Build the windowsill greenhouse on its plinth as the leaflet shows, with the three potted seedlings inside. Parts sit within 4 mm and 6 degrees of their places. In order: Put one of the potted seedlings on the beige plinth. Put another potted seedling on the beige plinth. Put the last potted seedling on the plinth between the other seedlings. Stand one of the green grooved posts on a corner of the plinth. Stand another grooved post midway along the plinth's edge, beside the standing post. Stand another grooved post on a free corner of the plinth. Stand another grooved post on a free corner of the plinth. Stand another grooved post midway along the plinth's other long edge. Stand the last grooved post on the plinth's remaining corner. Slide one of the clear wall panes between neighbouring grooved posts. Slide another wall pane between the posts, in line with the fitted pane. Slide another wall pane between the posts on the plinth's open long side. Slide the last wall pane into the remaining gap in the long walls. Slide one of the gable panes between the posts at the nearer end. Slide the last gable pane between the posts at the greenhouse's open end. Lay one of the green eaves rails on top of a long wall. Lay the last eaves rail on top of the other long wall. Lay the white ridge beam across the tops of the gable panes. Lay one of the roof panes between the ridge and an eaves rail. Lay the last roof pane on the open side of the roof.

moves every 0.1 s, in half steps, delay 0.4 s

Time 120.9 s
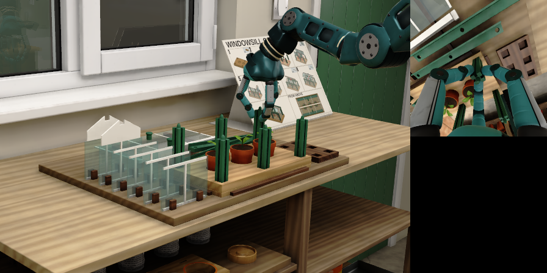C515 R536590649498599510597504478018t500481651i513508651m485509651e591538585

Ri498498499m509491494
Ri498498499m509491494
Rt500506497i498498499m507493496
Rt500502499i499499500m502498499
Rt500499500i501500500m499500500
Rt500499500i501501500m499501500
Rt500498500i502501500m499501500
Rt500498500i503502500m498501500
Rt500497500i504502500m497502500
hold
Ri505503501m497502501
Rt500498501i505503501
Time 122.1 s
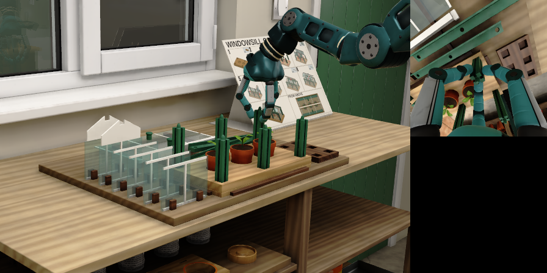C515 R536590649498599510597504478022t500479651i515508651m483510651e591538585

R499498498t500498501m498501501
R500484497t500498501
R501468494i501501501m499501500
R498454488498498501500
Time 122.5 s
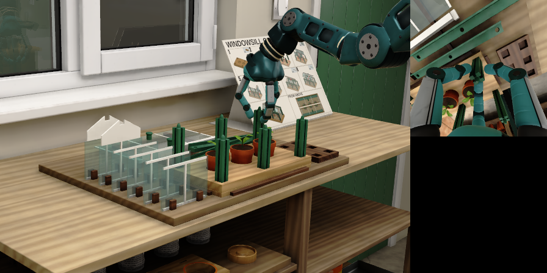C515 R536590649498599510597504478030t500476651i519511651m479512652e592538585

R492450475497496503500
R479454450495492504500
R467464423494488505500
R459474407492486506500
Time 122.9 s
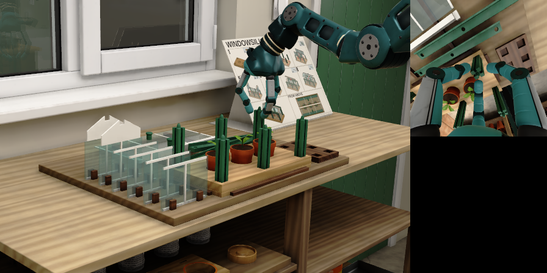C515 R536584648497600510598505479035t500474652i522513652m478513652e591538584

R455486402492486506500
R455494402491484508500
R456498404489482509500
R455500405489482509500
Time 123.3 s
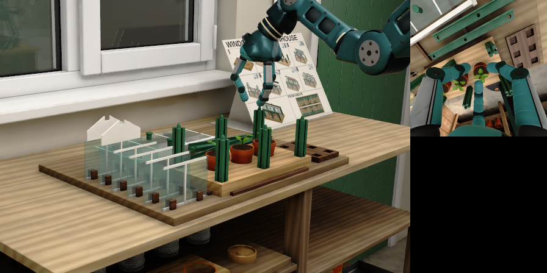C515 R530576633493600505599508486035t500474652i523513653m478513652e590542579

R455504405488482507500
R455506405489480509500
R453510404489480509500
R453512404489482509500
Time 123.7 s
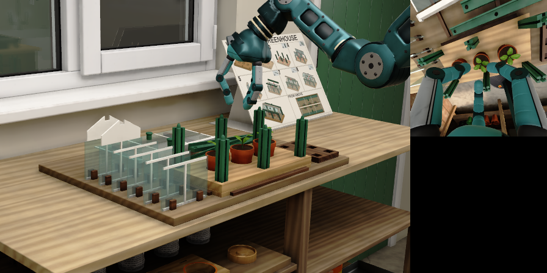C515 R521575614487599499599513497035t500474652i522513653m478513652e589545572

R455514405489484509500
R455518405491484508500
R454522408491484508500
R455532412491486508500
